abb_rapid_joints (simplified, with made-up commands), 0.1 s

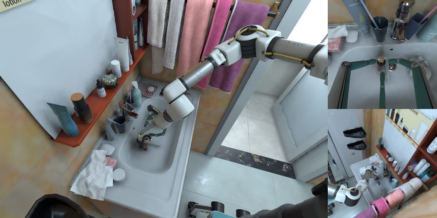R joints 73 49 -102 92 -137 49 10, 627 -248 167, 53 -4 -85, -49 -83 -26, 43, tips 0 -28 199, 24 14 199, -24 14 199. Torso joints 509. Base. Camera 453 211 895, 13 -65 -75, -96 -27 6
MoveAbsJ [72.6,48.9,-102.4,91.8,-136.8,49.2,9.7], v10, fine, tool0;
g_MoveTo 43.3;
Set_thumb [0.0,-28.4,199.4];
Set_index [24.1,14.0,199.1];
Set_middle [-24.0,14.2,199.1];
Set_torso [508.5];
Set_base [0.0,0.0,0.0];

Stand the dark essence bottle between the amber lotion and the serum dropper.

MoveAbsJ [72.1,48.9,-102.4,91.6,-137.3,48.8,10.0], v40, fine, tool0;
Set_index [24.1,14.1,199.0];
Set_middle [-24.0,14.3,199.0];
